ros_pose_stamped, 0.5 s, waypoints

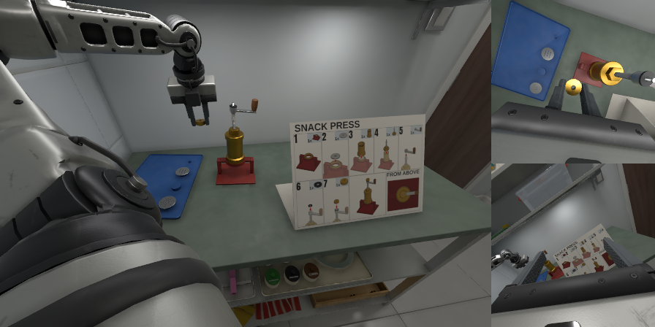R 407 -124 1218, 68 73 -7, 68 -67 -30, 110. L 311 530 1031, 16 24 -96, 85 -52 2, 28. Base. Head 50 36. Camera 96 67 1232, 52 62 -59, 76 -64 0
right_pose: {position: {x: 0.4067, y: -0.1242, z: 1.2183}, orientation: {x: -0.708, y: -0.184, z: -0.576, w: 0.365}}
right_gripper: {position: 0.1100}
left_pose: {position: {x: 0.3115, y: 0.5299, z: 1.0309}, orientation: {x: -0.863, y: -0.484, z: -0.129, w: 0.064}}
left_gripper: {position: 0.0281}
base: {forward: 0.0000, left: 0.0000, turn_left: 0.000}
head: {pan: 0.871, tilt: 0.627}

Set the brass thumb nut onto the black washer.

right_pose: {position: {x: 0.4069, y: -0.1243, z: 1.2181}, orientation: {x: -0.708, y: -0.184, z: -0.576, w: 0.365}}
left_pose: {position: {x: 0.3788, y: 0.4865, z: 1.0835}, orientation: {x: -0.927, y: -0.332, z: -0.166, w: 0.057}}
left_gripper: {position: 0.0202}
head: {pan: 0.868, tilt: 0.627}
